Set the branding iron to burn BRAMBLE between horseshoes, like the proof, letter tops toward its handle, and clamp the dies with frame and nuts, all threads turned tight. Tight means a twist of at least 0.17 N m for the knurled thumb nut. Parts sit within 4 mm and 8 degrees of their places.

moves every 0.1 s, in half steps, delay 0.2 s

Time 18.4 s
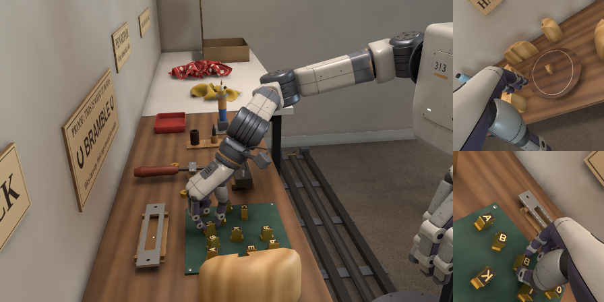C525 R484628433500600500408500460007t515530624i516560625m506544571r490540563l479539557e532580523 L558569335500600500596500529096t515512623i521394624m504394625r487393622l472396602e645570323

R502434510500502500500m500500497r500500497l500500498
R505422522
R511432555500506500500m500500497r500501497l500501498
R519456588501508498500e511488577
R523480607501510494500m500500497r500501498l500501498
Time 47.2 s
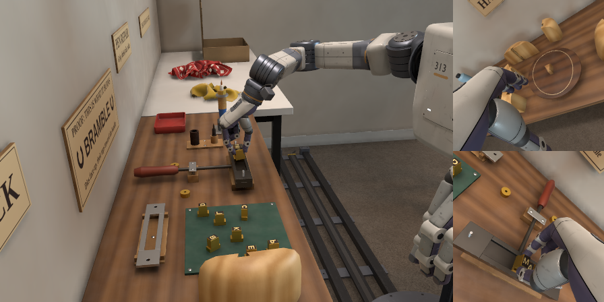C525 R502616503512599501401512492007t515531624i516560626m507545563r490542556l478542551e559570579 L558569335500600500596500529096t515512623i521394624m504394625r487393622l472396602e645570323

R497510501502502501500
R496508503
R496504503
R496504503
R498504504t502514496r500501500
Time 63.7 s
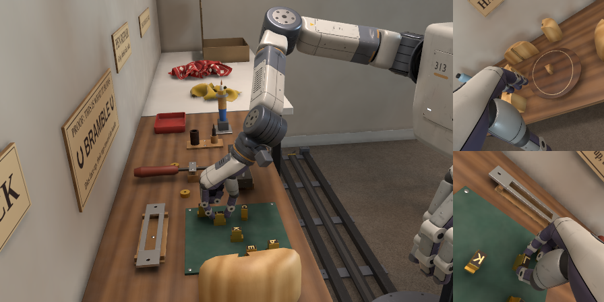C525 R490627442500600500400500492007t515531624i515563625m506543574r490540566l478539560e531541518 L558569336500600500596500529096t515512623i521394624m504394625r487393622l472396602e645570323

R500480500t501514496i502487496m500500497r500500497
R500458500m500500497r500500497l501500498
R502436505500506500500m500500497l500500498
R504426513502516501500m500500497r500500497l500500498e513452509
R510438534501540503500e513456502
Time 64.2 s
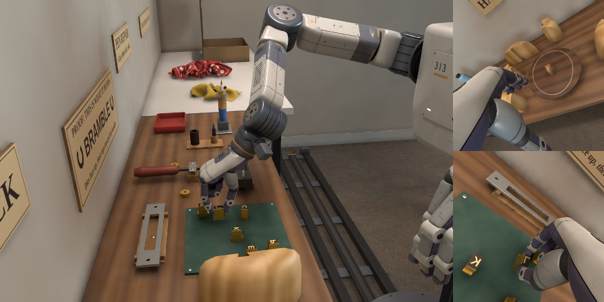C525 R490622443500600499400500492006t515532624i516562625m507544569r490540562l479540556e531539519 L558569335500600500596500529096t515512623i521394624m504394625r487393622l472396602e645570323

R513458551501564503500m500500497r500501497l500501498e510466494
R514478556501578503500
R514488554501580503500m500500497r500501498l500501498
R512496548502582501500
R510498547504582502500
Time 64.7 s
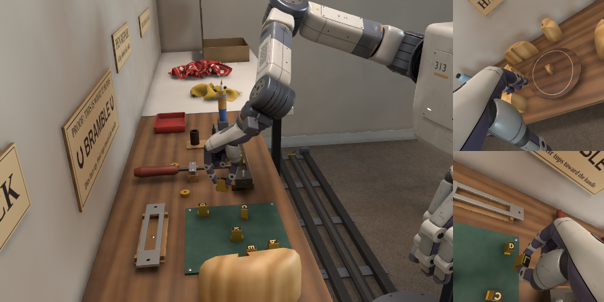C525 R492611453498600500407498536006t515532624i516562625m507544565r490541558l478541553e533530519 L558569336500600500596500529096t515512623i521394624m504394625r487393622l472396602e645570323

R512500544504582502500m500501499r500501499l500501499
R512502544504582502500
R510502543504582500500
R510502543504582500500m500501499r499501499
R510500543504580500500e496516489
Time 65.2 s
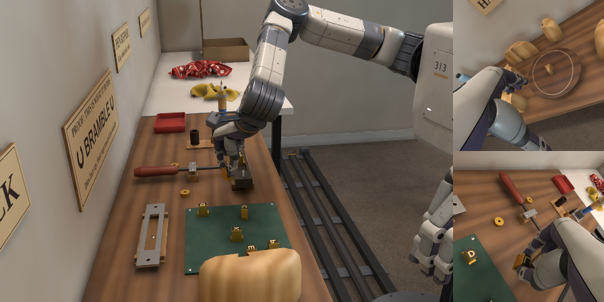C525 R495610464497600503452496588006t515532624i516562625m507545563r490542557l478542551e533532513 L558569335500600500596500529096t515512623i521394624m504394625r487393622l472396602e645570323

R510500543503580499500
R509500545503580499500
R509500545503580499500
R509500545504580497500
R509500545504580497500
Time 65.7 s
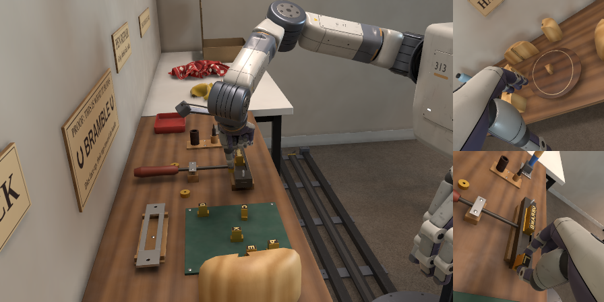C525 R498610475501600507520493598006t515532624i516562625m507545562r489542556l478542551e532537512 L558569335500600500596500529096t515512623i521394624m504394625r487393622l472396602e645570323

R509500545504582497500
R509500545503582499500
R509500545501582498500e501510552
R511504546502580496500
R509510545502576496500
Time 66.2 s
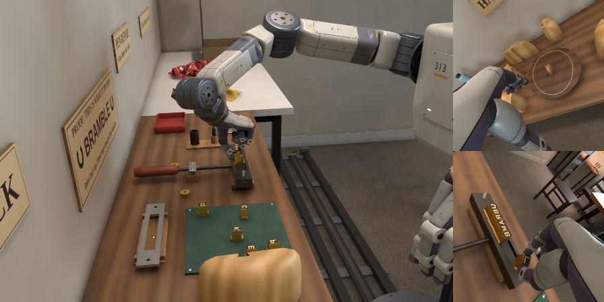C525 R500610486507600506578491562006t515532624i516562625m507545562r489542556l478542551e530543520 L558569335500600500596500529096t515512623i521394624m504394625r487393622l472396602e645570323

R508520542502566496500
R506526532501548498500
R505528521500530500500
R502518510500514500500
R501506503
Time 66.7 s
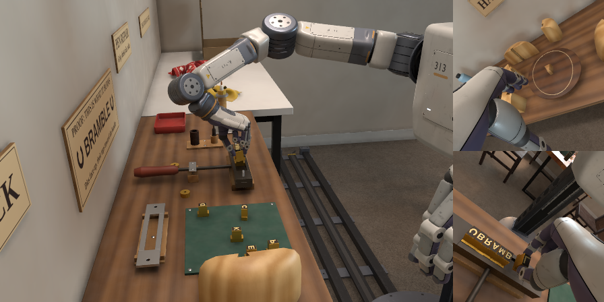C525 R502614495512599502599488512006t515532624i516562625m507545562r489542556l478542551e532547534 L558569336500600500596500529096t515512623i521394624m504394625r487393622l472396602e645570323

hold
hold
hold
R500502500
R502506501
R502510501500502500500
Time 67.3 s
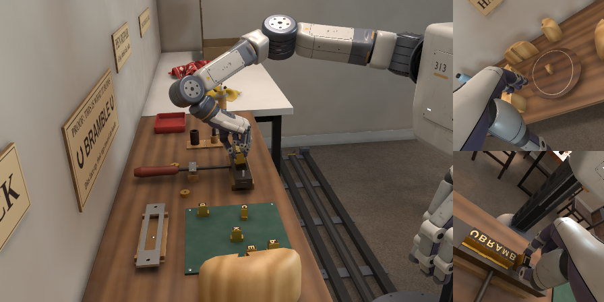C525 R503616496512599501599488508006t515532624i516562625m507545562r489542556l478542551e532548536 L558569336500600500596500529096t515512623i521394624m504394625r487393622l472396602e645570323

R501508503
R499506502
R496504503t503513496r500501500
R496504503
R501504503499500506500
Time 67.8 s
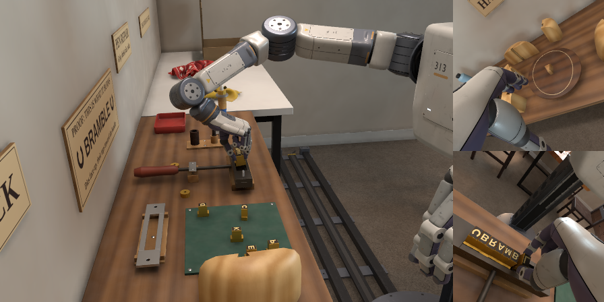C525 R503618497512599501599488507006t515532624i516562625m507545562r489542556l478542551e532549537 L558569336500600500596500529096t515512623i521394624m504394625r487393622l472396602e645570323

R505506503498500513500
R507506504498500517500
R507506504498500517500
R506504501498500513500
hold
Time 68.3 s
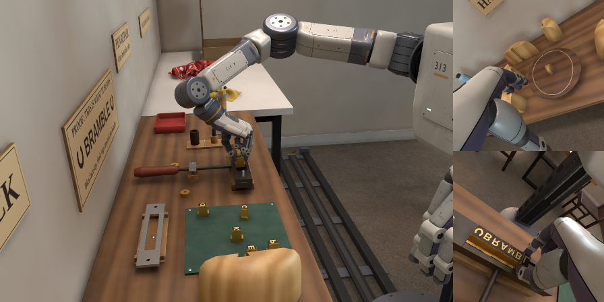C525 R503619497504600500600496507006t516532624i516562625m507545562r490543556l478542551e533548540 L558569336500600500596500529096t515512623i521394624m504394625r487393622l472396602e645570323

Rt500514496
hold
hold
Rt501507498i501493498
Rt501500500i500499500
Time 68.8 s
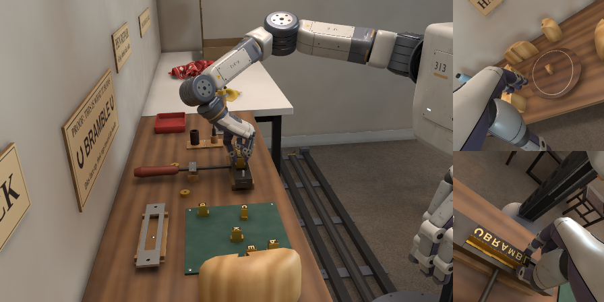C525 R503620497500600499600500507007t516532624i516562625m507545562r490543556l478542551e534546543 L558569336500600500596500529096t515512623i521394624m504394625r487393622l472396602e645570323

Rt501498500i500502500
Rt500496500i500504500
Rt500494500i500507500m500500502r500499502l500499501
Rt499494500m500499506r500500504l501498505
Ri499503500r500499504l500499503
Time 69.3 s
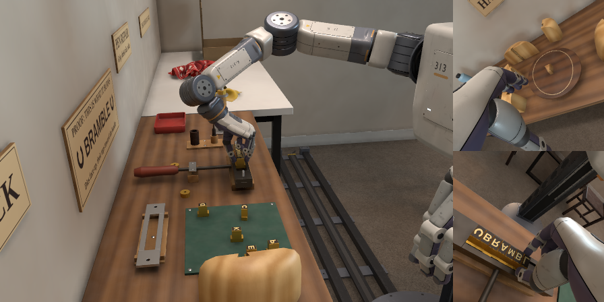C525 R503620497500600499600500507012t516528624i516565625m507545562r490543556l478542551e534547543 L558569335500600500596500529096t515512623i521394624m504394625r487393622l472396602e645570323

Ri499501500m500500506l501499505
R500488500m499500506r500497504l501499504
R500466500m499500502r500498504
R500456482500488500500m500500502r500499504l501499502
R501464453500464500500m500500502l500500501
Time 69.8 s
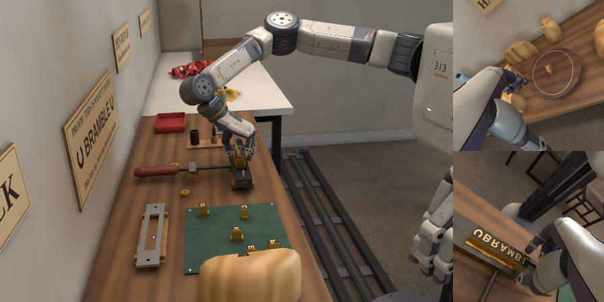C525 R503618497500600499600500507019t515523624i515570625m506544571r490540562l479539558e534546543 L558569336500600500596500529096t515512623i521394624m504394625r487393622l472396602e645570323

R501478427502440501500t500501500m500499503r500500502l500500501e481482417
R503490414502424501500m500500502e480486401
R503498414500418500500m500500501e485488399
R504500419500416500500
R503500423500416500500
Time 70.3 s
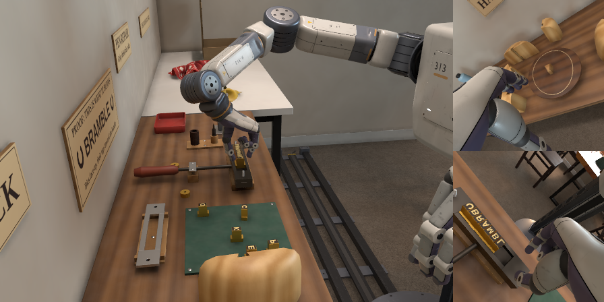C525 R504612483500600500588500548018t515524624i515570625m506544574r490540566l478539559e532542530 L558569335500600500596500529096t515512623i521394624m504394625r487393622l472396602e645570323

R503500421500414500500
R502502420500414500500
R503500421500416500500
R503498421500416500500
R503500421499414502500
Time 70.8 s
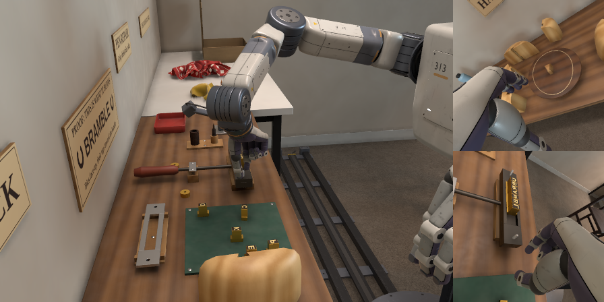C525 R504612463500600500533500594018t515524624i515570625m506544574r490540566l479539560e531540509 L558569335500600500596500529096t515512623i521394624m504394625r487393622l472396602e645570323

R503500423499414502500e513480455
R503500423500416500500e514480458
R503500423500414500500e513480464
R503500423500414500500
R503500423499416502500
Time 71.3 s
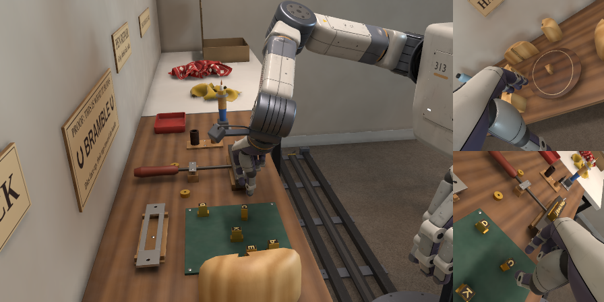C525 R505612444500600500461500592018t515524624i515570625m506544574r490540566l479539560e534536496 L558569336500600500596500529096t515512623i521394624m504394625r487393622l472396602e645570323

R503500421497414501500
R503500421498414499500
R503498423500414500500
R501506427500418500500
R502518434497426501500
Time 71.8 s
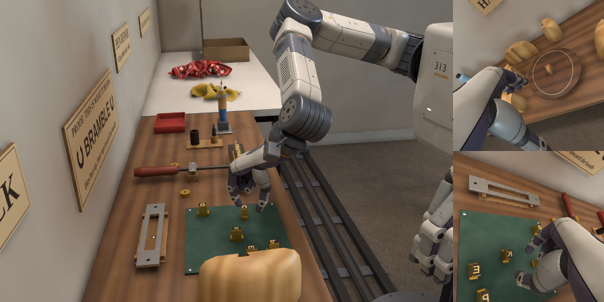C525 R506612425500600500409500542018t515524624i515570625m506544574r490540566l479539560e536534491 L558569336500600500596500529096t515512623i521394624m504394625r487393622l472396602e645570323

R502530447498444499500
R501536467498464499500
R499530484498482499500
hold
hold
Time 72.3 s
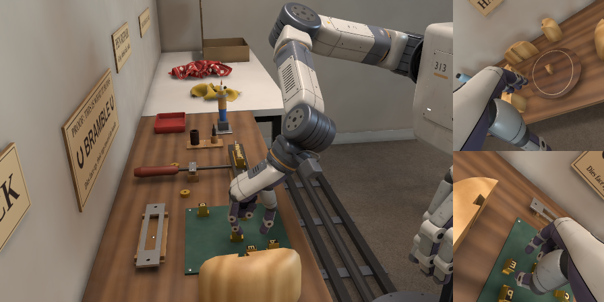C525 R506617411500600501400500493018t515524624i515570625m506544574r490540566l479539560e535537490 L558569335500600500596500529096t515512623i521394624m504394625r487393622l472396602e645570323

R500500500499500502500
hold
R500500500500500500500
R500504500
R499520502
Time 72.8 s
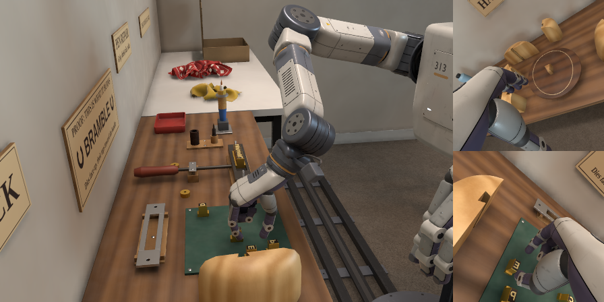C525 R506619411500600500400500492018t515524624i515570625m506544574r490540566l479539560e535538490 L558569336500600500596500529096t515512623i521394624m504394625r487393622l472396602e645570323

R499536502e494530499
R500542500e490544502
R500536500e493536501
R499524502e496524500
Re499506502
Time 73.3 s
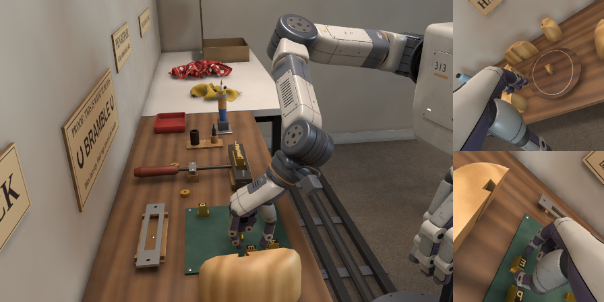C525 R506625411500600500400500492018t515524624i515570625m506544574r490540566l479539560e534543490 L558569335500600500596500529096t515512623i521394624m504394625r487393622l472396602e645570323

hold
Rt500505500i500495500
hold
Rt500505500i500495500
Rt499505500i500495500
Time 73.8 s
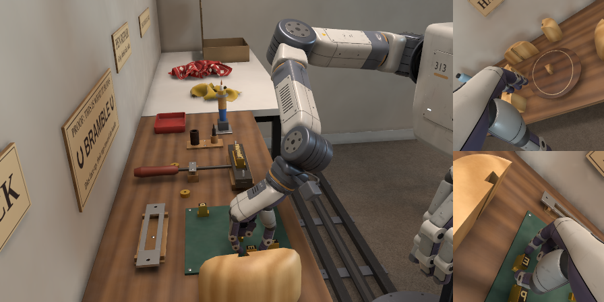C525 R506627411500600500400500492014t515526624i515568625m506544574r490540566l479539560e534546490 L558569335500600500596500529096t515512623i521394624m504394625r487393622l472396602e645570323

Ri500495500
Rt500504500i501495500
Rt501503499i501496499
Rt501508497i501492497m500500498r500501498l500500498
Rt502514495i502487495m500500497r500500497l501500497
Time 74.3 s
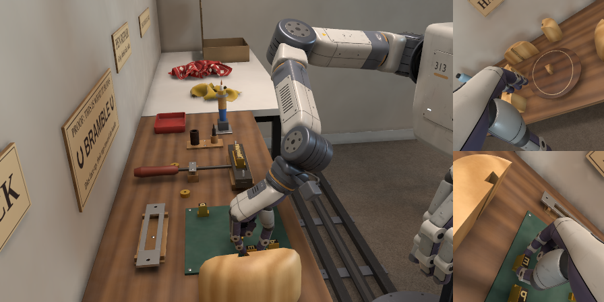C525 R506627411500600500400500492008t515531625i515563626m506544574r490540566l479539560e534546490 L558569336500600500596500529096t515512623i521394624m504394625r487393622l472396602e645570323

Rt501515495i502487495
R501496498i502487496m500500497r500500497l501501497
R500480500t501514496m500500497r500500497
R500458500m500500497l501500498
R500434509m500500497r500500497l500500498
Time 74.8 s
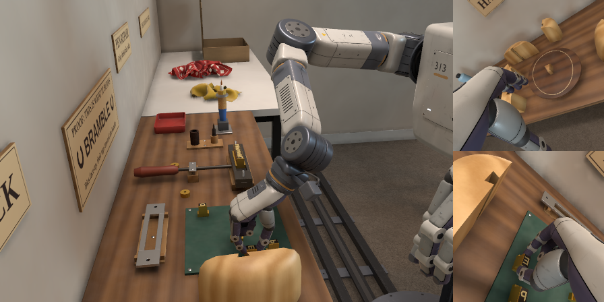C525 R506627411500600500400500492006t515532624i516562625m506544571r490540562l479540556e534546490 L558569336500600500596500529096t515512623i521394624m504394625r487393622l472396602e645570323

R500422522
R497434556501500498500m500500497r500501497l500500498
R496458589500500496500
R495480609501500494500m500500497r500501498l500501498
R496492616501500494500
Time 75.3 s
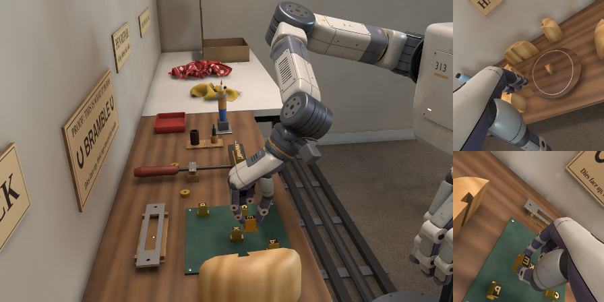C525 R506612418500600500400500492006t515532624i515562625m507544566r490540558l479540553e534537497 L558569335500600500596500529096t515512623i521394624m504394625r487393622l472396602e645570323

R497498614
R497500614500500496500m500501498r500501499l500501499
R495500614501500494500
R494500615501500494500
R494500615501500494500t502513496r499502499e532498607
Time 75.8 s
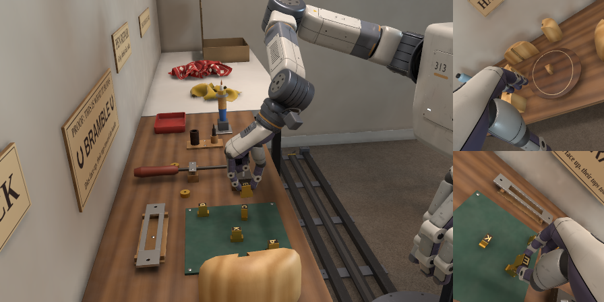C525 R505610447504600500400504492006t515532624i515562625m507545563r490542556l478541551e533533525 L558569335500600500596500529096t515512623i521394624m504394625r487393622l472396602e645570323

R495500614501500494500
R495500614503500495500
R496500612503500495500
R496508607501500494500
R498516595
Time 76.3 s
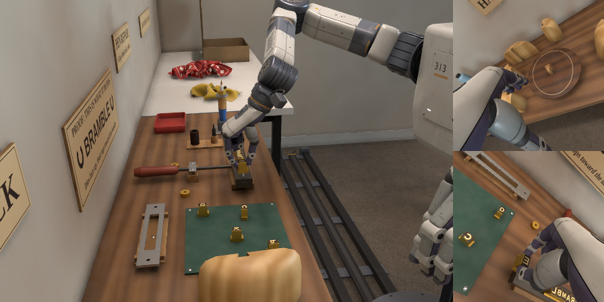C525 R504610475509600501401509492006t515532624i515562625m507545562r490543555l478542551e541534552 L558569335500600500596500529096t515512623i521394624m504394625r487393622l472396602e645571323

R498526566
R497530537501500498500
R497522514
hold
R500500500
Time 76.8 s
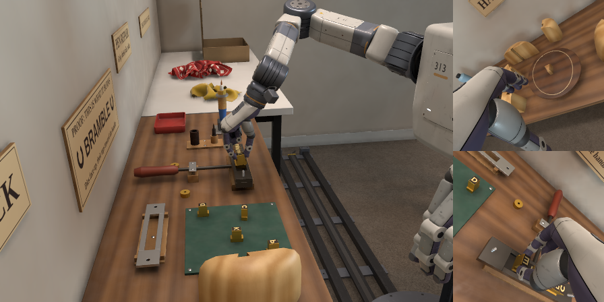C525 R503615493512599501401512492006t515532624i515562625m507545562r490543555l478542551e551540569 L558569336500600500596500529096t515512623i521394624m504394625r487393622l472396602e645570323

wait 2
R500502500
R499506502500498500500
R499510502
R496508503
R496506503
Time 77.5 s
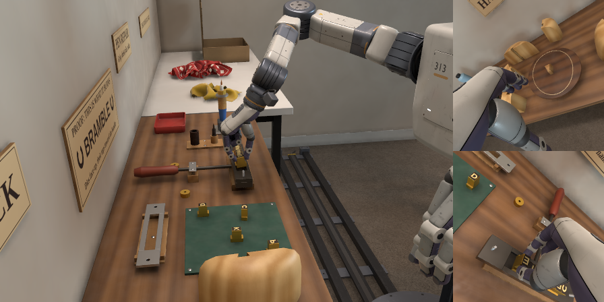C525 R503617493512599501401513491006t515532624i515562625m507545562r490543555l478542551e551541569 L558569335500600500596500529096t515512623i521394624m504394625r487393622l472396602e645570323

R496502503
R498502504499500502500
R501504503498500508500
R504508504500500513500
R507510504500500518500
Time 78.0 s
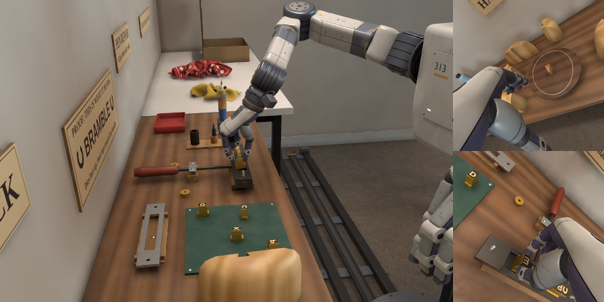C525 R502618494512599501401512491007t516532624i515562625m507545562r490543555l478542551e551542570 L558569335500600500596500529096t515512623i521394624m504394625r487393622l472396602e645570323

R508508502498500517500e508520515
Re505520512
hold
hold
hold
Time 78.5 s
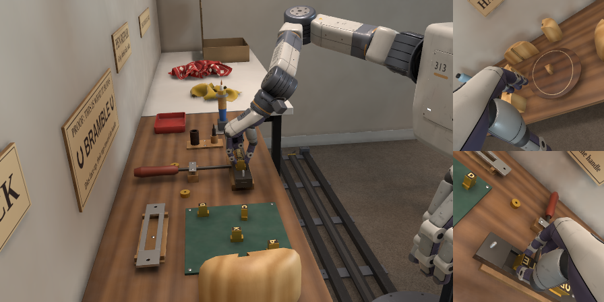C525 R503620494500600500400500491006t516532624i515562625m507545562r490543555l478542551e552545573 L558569336500600500596500529096t515512623i521394624m504394625r487393622l472396602e645570323

Rt500509497i501490497
Rt500503499i500497499
Rt500499500i500501500
Rt500497500i500504500
Rt500495500i500506500m500500501
Rt500493500i500507500m500500502r500499502l500499501
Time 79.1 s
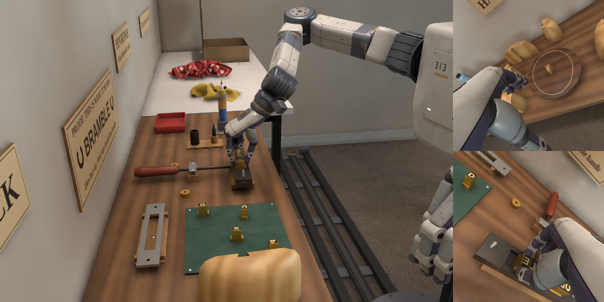C525 R503620494500600500400500491009t515530624i515563625m507545562r490543555l478542551e552546573 L558569336500600500596500529096t515512623i521394624m504394625r487393622l472396602e645570323

Rt500495500i500505500m500498507r500498506l501498506
Ri500502500m500498507r500498504l501498504
R500496500m500499508r500498506l501498504
R500478500m500500505r500499505l501499504
R501462494500504500500m500500502r500499505
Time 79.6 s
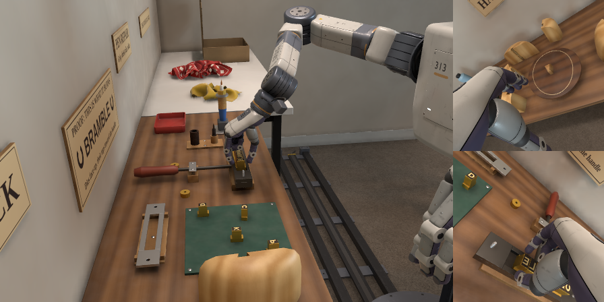C525 R503620494500600500400500491018t515524624i515570625m507543569r490541560l478539555e552546573 L558569336500600500596500529096t515512623i521394624m504394625r487393622l472396602e645570323

R501462471500522500500m499500502r500500502
R502470447500542500500r500500501
R499484430502560501500r500500501l500501501e427466386
R500494424502572501500
R501500427502578501500
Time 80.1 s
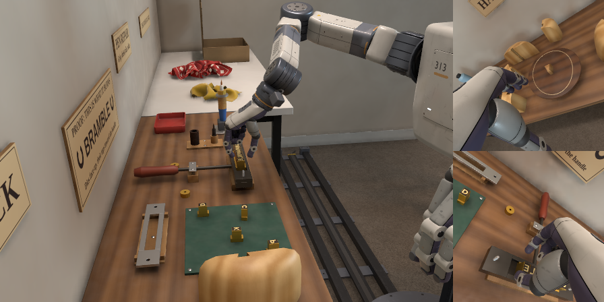C525 R504612488500600499400500510018t515524624i515570625m506543574r490540565l479539559e548542567 L558568336500600500596500529096t515512623i521394624m504394625r487393622l472396602e645570323

R503500432500580500500
R501500436500580500500
R501500436500578500500e473504375
R502502434500578500500e485492374
R502500434500578500500e496484373
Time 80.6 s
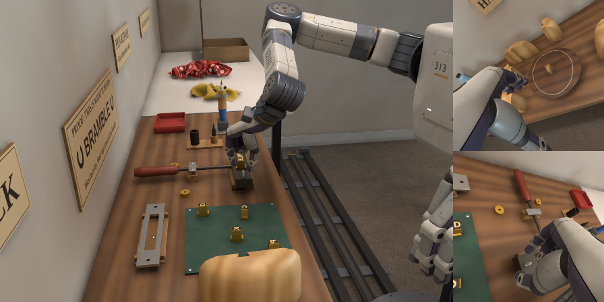C525 R504612470500600500428500569018t515524624i515570625m506543574r490540566l479539560e533539534 L558569336500600500596500529096t515512623i521394624m504394625r487393622l472396602e645570323

R501498436500580500500e502494383
R502502438500576500500e504516397
R502514443500568500500e504534411
R500528451500556500500
R499534466500538500500
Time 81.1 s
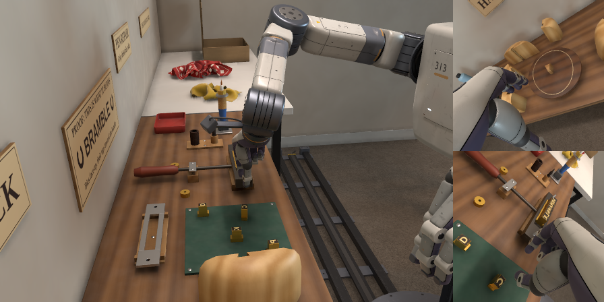C525 R504612454500600500486500599018t515524624i515570625m506543574r490540566l479539560e532539505 L558569335500600500596500529096t515512623i521394624m504394625r487393622l472396602e645570323

R499532479500520500500
hold
R499508497
hold
hold
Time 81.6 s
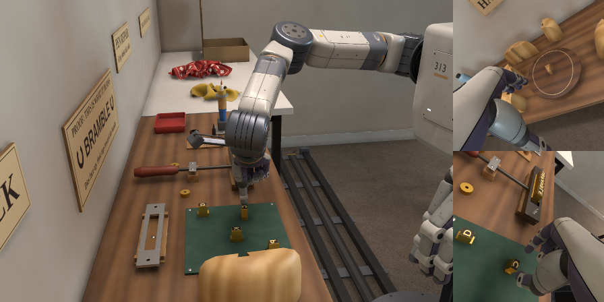C525 R504619448500600501510499599018t515524624i515570625m506543574r490540566l479539560e533547493 L558569336500600500596500529096t515512623i521394624m504394625r487393622l472396602e645570323

R500502500
R499518502
R499536502
R500544500
R500538500t500504500i500495500
